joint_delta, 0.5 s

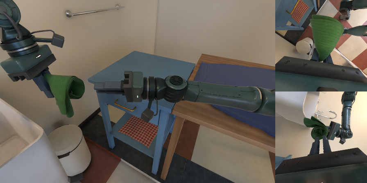R joints 74 47 -82 117 158 -9 162, 435 33 985, 21 98 0, -48 10 87, 12. L joints 114 42 -100 93 -65 90 -53, 470 175 967, -3 -14 -99, -97 23 0, 13. Torso joints 264. Base. Camera 114 -16 1206, 78 -15 -61, -18 -98 0

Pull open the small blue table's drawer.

R470449497452269397236524 L486364519400488520433494 B500500500
